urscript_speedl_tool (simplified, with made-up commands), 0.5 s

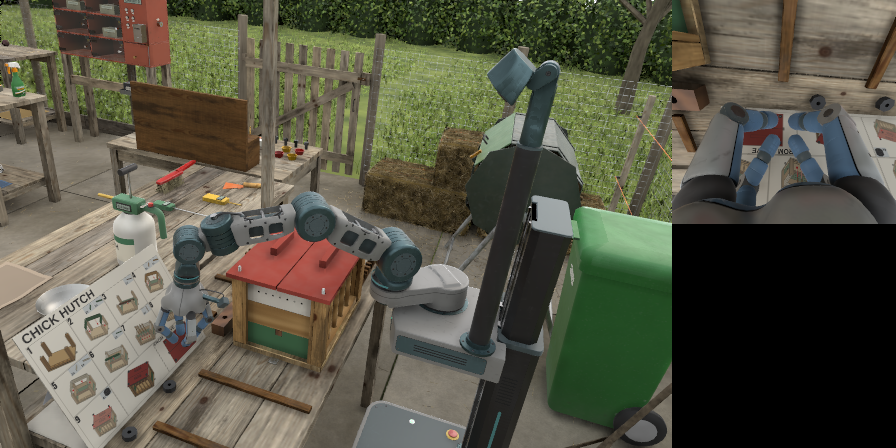R -314 840 986, -10 99 -2, -86 -10 -51, 26, tips 0 -24 155, 21 0 154, 0 21 154, -21 0 154. Base. Camera 950, 4 45 89, 100 -8 0

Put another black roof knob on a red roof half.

speedl(in_tool([0.063, 0.050, 0.047, -0.04, -0.08, -1.28]), a=5)
rq_move(197)
set_thumb([0.000, -0.004, 0.002])
set_index([0.009, 0.000, 0.004])
set_middle([0.000, 0.010, 0.004])
set_ring([-0.010, 0.000, 0.004])
set_base([0.000, 0.000, 0.000])
